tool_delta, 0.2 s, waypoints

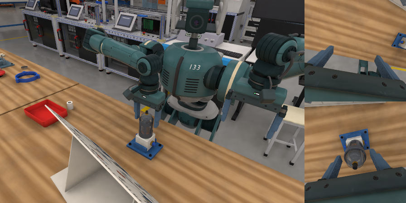R 4 425 571, 0 100 -1, -83 0 55, 74. L 278 316 423, 0 100 0, -83 0 56, 110. Base. Camera 560, 3 52 85, 100 -6 0

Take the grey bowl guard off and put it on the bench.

R499501522500500500500 L500500500 B500500500
